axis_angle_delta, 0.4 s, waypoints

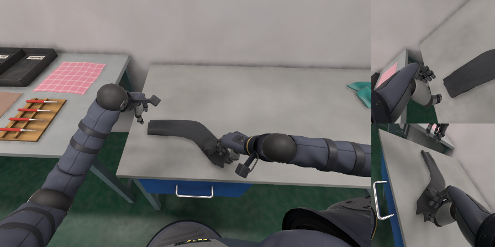R 358 -214 837, 2 1 -100, 89 45 3, 21, tips 15 29 125, 21 65 125, 4 65 125, -12 66 121, -28 68 109. L 563 62 899, 3 -1 -100, -97 24 -3, 46, tips 15 -16 124, 21 -77 125, 4 -78 126, -12 -78 122, -28 -80 110. Base. Head -12 52. Camera 124 -16 1374, 60 -13 -79, -21 -98 0

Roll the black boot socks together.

right position: 0.0 0.0 -1.2; rotation: 0.58 -0.81 0.00 0.7; gripper: 2.2; thumb: 0.0 -0.1 0.0; index: 0.0 0.1 0.0; middle: 0.0 0.0 0.0; little: 0.0 0.0 0.0
left position: 0.0 0.0 0.0; gripper: 4.6; thumb: 0.0 0.1 0.0; index: 0.0 0.0 0.0; middle: 0.0 -0.1 0.0; ring: 0.0 0.0 0.0; little: 0.0 0.0 0.0
base: 0.0 0.0 0.0
head: 0.1 0.0
